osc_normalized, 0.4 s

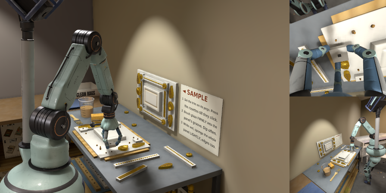R 332 227 68, 0 -2 -100, 72 69 -1, 49, tips 0 -32 147, 28 16 147, -28 17 147. Base. Camera -225 -1157 755, 46 84 -27, 88 -48 1

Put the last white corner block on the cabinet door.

[-0.202, 0.273, 0.001, 0.010, 0.003, 0.042, 0.52, 0.000, 0.000, 0.000, 0.000, 0.000, 0.000, 0.000, 0.000, 0.000, 0.000, 0.000, 0.000]
